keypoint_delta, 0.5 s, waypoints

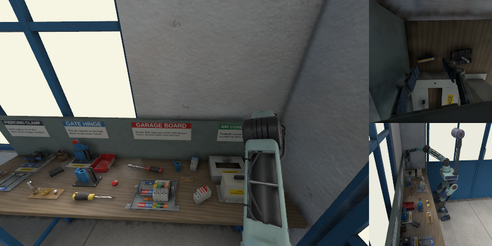R 415 568 591, 0 100 -1, 21 -1 -98, 69. Base. Camera 1505, 0 46 89, 100 0 0

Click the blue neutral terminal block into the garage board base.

R506549512504499504495501502 B500500500
